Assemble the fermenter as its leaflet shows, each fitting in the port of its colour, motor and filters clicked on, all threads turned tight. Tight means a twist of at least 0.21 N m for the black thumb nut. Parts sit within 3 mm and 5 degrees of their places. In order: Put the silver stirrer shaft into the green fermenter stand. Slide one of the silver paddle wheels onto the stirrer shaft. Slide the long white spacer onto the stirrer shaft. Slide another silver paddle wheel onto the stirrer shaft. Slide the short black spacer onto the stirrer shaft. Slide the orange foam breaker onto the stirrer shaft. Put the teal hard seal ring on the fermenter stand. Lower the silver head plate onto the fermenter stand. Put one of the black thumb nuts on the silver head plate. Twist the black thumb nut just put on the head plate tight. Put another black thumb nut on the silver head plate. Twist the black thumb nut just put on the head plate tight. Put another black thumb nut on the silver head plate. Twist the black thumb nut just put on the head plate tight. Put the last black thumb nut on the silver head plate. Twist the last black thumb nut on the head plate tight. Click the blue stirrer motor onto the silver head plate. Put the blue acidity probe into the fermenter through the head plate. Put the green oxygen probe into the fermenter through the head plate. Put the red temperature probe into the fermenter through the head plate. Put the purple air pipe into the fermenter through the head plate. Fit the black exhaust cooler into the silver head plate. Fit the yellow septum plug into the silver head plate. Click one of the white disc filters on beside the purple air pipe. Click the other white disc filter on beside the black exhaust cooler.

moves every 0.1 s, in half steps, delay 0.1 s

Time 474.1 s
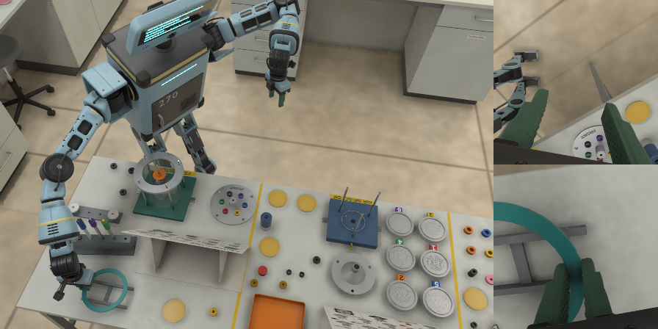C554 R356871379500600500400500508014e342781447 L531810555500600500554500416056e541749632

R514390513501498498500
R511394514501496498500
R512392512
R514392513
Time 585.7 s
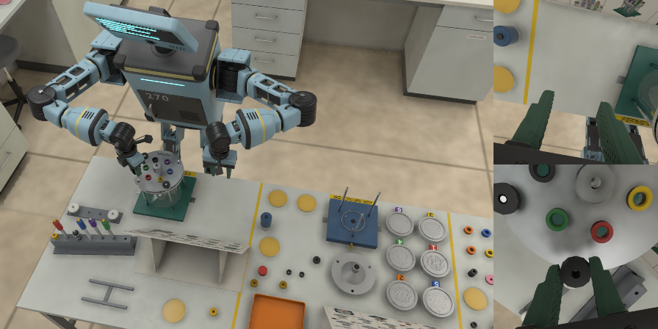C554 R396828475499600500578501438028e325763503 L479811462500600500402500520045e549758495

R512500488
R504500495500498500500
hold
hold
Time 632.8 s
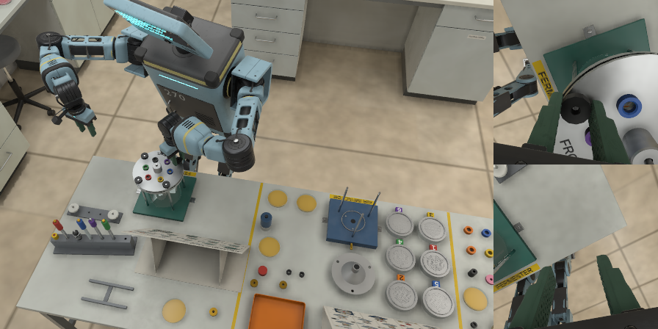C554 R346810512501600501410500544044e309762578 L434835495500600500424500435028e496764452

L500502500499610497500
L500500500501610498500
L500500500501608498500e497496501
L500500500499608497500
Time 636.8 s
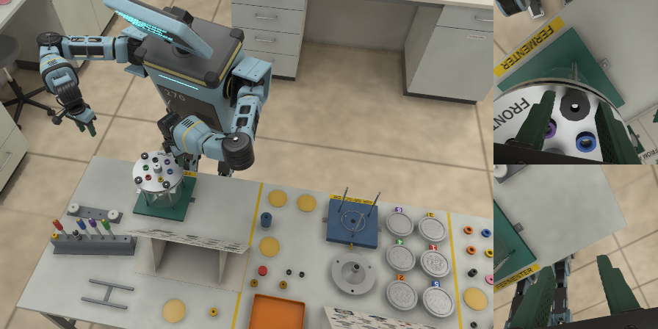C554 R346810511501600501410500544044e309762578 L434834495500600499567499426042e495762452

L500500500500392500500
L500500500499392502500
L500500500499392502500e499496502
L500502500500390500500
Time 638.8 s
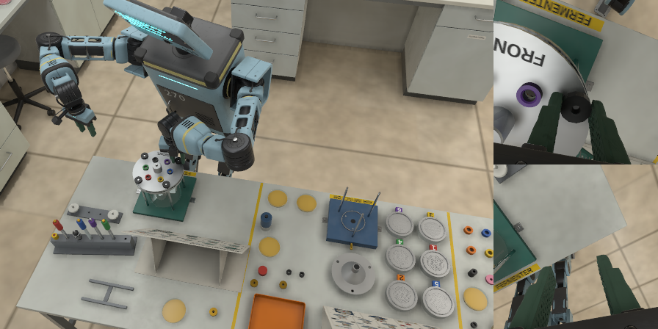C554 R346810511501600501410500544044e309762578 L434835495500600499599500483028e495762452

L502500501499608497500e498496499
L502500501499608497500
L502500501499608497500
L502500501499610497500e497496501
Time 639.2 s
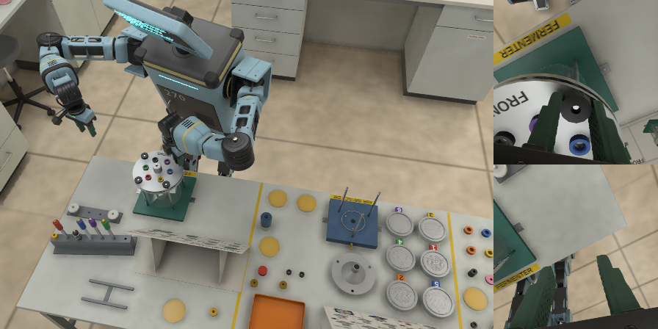C554 R346810511501600501410500544044e309762578 L433835495500600500546500411028e495763452

L503500499499610497500
L503500499499610497500
L503500499499608497500e496496500
L503500499499608497500
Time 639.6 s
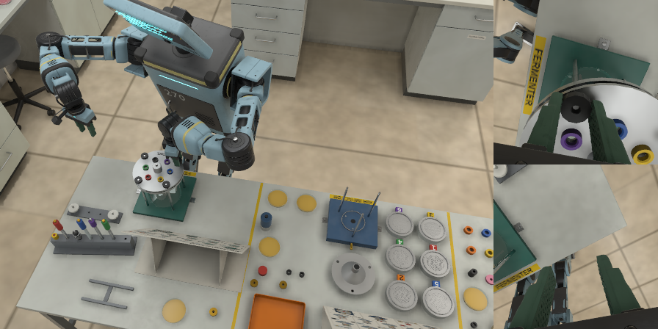C554 R346810511501600501410500544044e309762578 L433835495500600500466500406028e495762452

L503500499499610497500
L503500499499608497500e497496501
L503500499499608497500
L503500499499610497500
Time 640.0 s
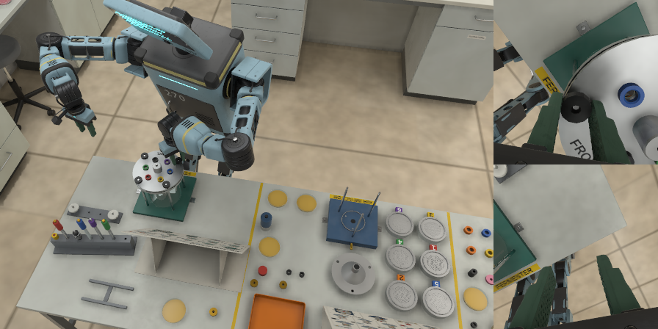C554 R346810511501600501410500544044e309762578 L433835495500600500408500461028e495762452

L501500498499610497500e497496501
L501500498499610497500
L501500498499610497500
L501500498499608497500e497496501
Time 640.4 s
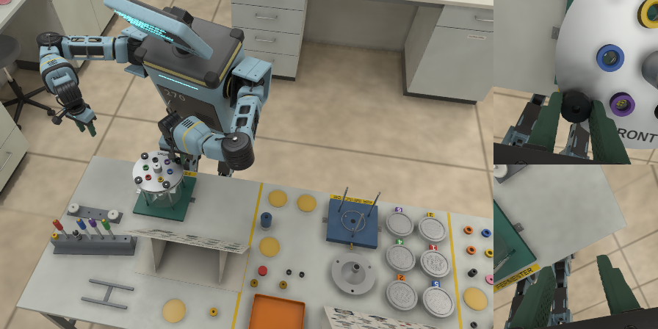C554 R346810511500600501410500544044e309762578 L434835495500600500405500532028e495762452

L501500498499608497500
L501500498499610497500
L501500498499610497500e495496502
L501500498499608497500
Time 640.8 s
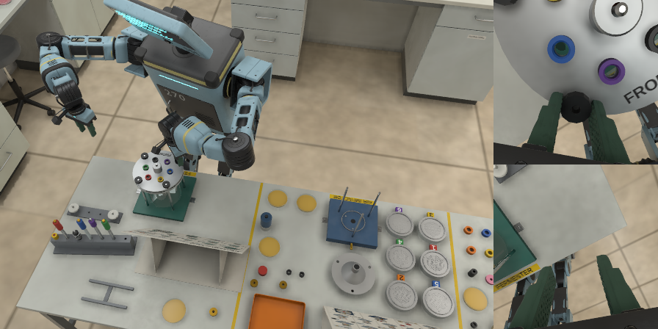C554 R346810511501600501410500544044e309762578 L434835495500600500459500591028e495762452

L500500500499610497500
L500500500498602499500e496496500
L500500500498564499500
hold
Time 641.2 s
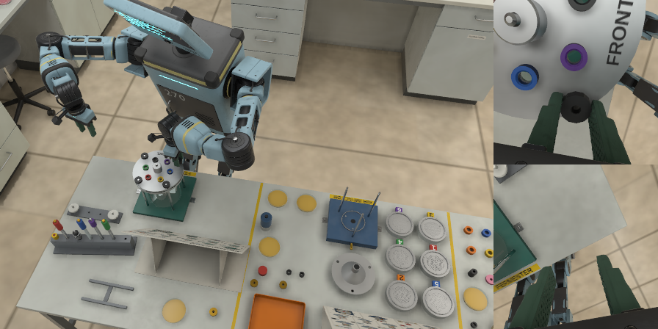C554 R346810511501600501410500544044e309762578 L434835495500600500537500593028e495762452

hold
hold
L500496500500500500514
L500490500500492500500
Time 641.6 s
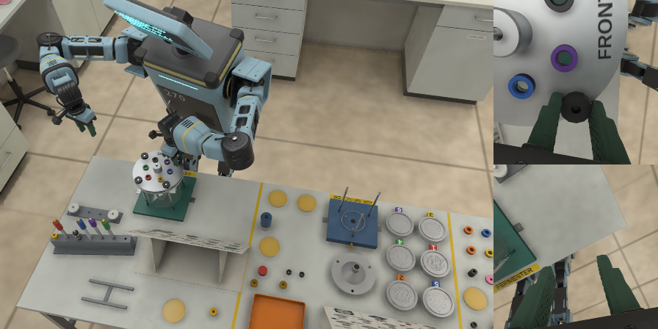C554 R346810511501600501410500544044e309762578 L434835495501600500546500589029e495762452

L500492500497454501500
L500498500497414501500
L500500500500396500500e499496502
L500500500500390500500
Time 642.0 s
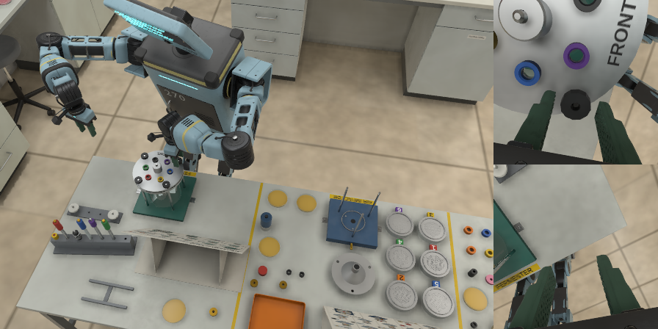C554 R346810511501600501410500544044e309762578 L434834495500600499514501599042e495761452

L498500499499390502500
L500502500499392502500
L500498500499392502500e500496500
L500498500499390502500
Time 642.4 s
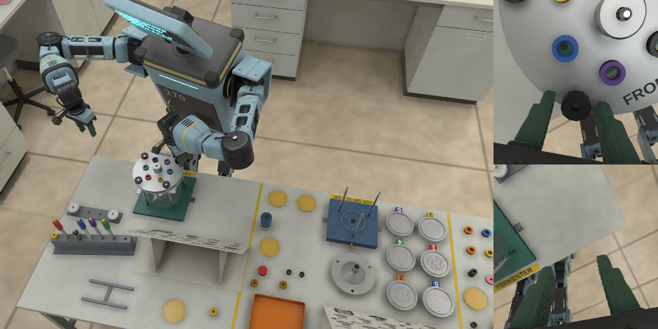C554 R346810511501600501410500544044e309762578 L434834495501600499429501571042e495761452

L500500500499392502500
L500500500501392503500e502496501
L500500500501390503500
L500500500500390500500
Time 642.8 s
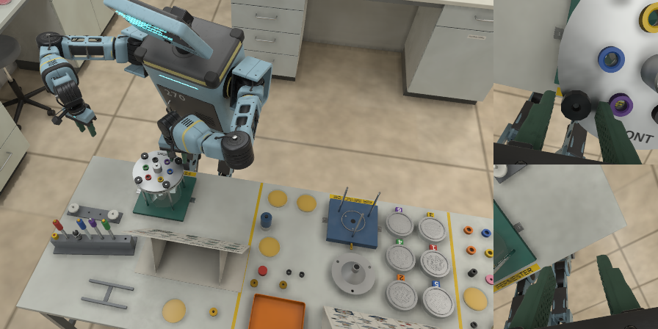C554 R346810511501600501410500544044e309762578 L434834495500600499400500496042e495760452

L500500500500392500500
L500500500499392502500e500496500
L500500500499390502500
L500500500499390502500
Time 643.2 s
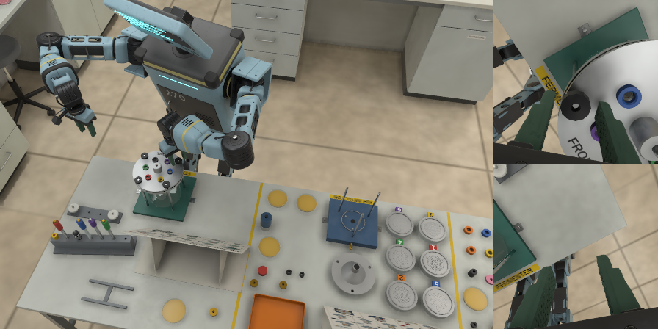C554 R346810511501600501410500544044e309762578 L434834495500600499434500424042e495760452

L500500500499390502500e499496502
L500500500500392500500
L500500500500392500500
L500502500499392502500e500498500
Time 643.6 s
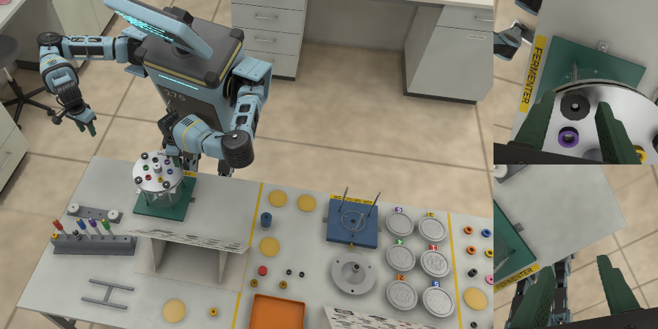C554 R346810511501600501410500544044e309762578 L434834495501600499512499401042e495760452

L500500500499392502500
L500500500499392502500
L500500500499392502500e500496500
L500500500500392500500
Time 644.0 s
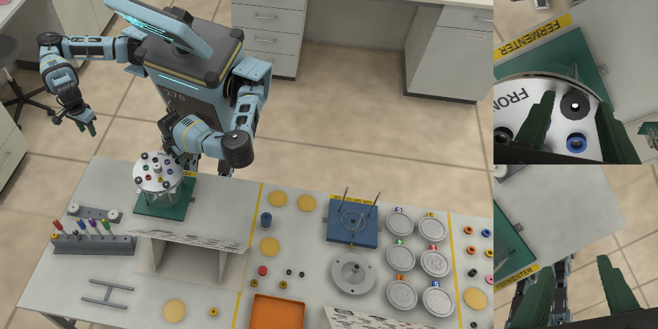C554 R346810511501600501410500544044e309762578 L434834495500600499581499441042e495759452

L500500500500392500500
L500500500499392502500e499496502
L500500500499392502500
L500502500499400502500
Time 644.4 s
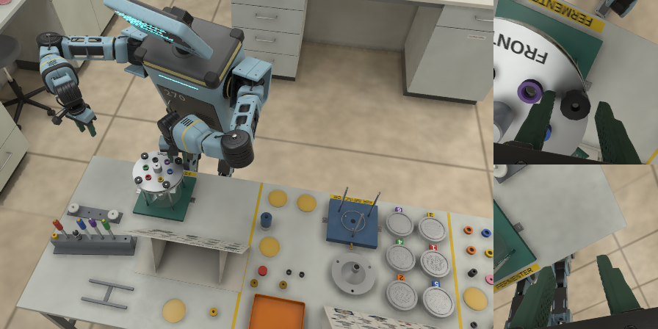C554 R346810511501600501410500544044e309762578 L434834495500600499600500509042e495759452

L500506500500436500500
L500508500
L500506500500496500500
hold
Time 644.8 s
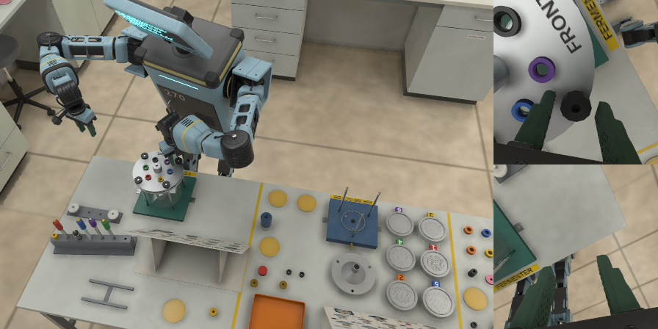C554 R346810511501600501410500544044e309762578 L434835495501600499584500554042e494760452

hold
L500500500500502500477
hold
hold
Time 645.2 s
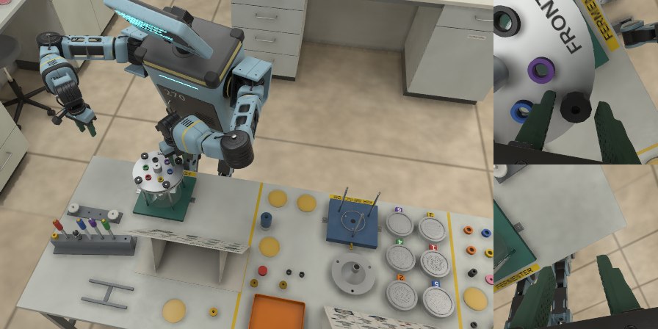C554 R346810511501600501410500544044e309762578 L434835495500600499584500554029e494760452

hold
L500500500500506500500
L500500500501544498500e497494501
L500500500501586498500
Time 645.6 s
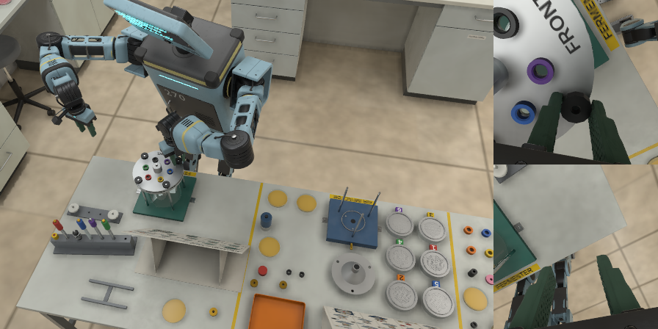C554 R346810511501600501410500544044e309762578 L434835495500600499591500542028e494760452

L500500500501606498500
L502500501501608498500e500498500
L502500501501608498500
L502500501499610497500
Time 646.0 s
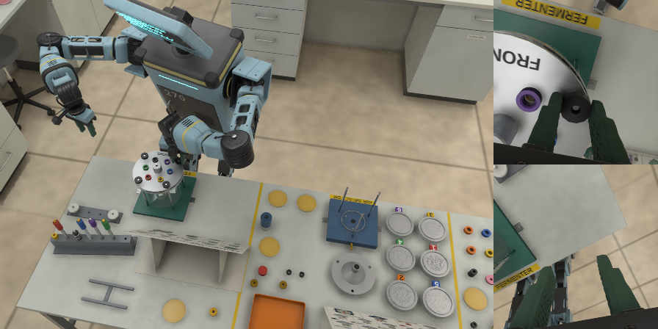C554 R346810511501600501410500544044e309762578 L433835495499600499593500463028e495760452

L502500501499610497500e497498501
L502500501500610496500
L502500501500610496500
L502500501499608497500e497496501
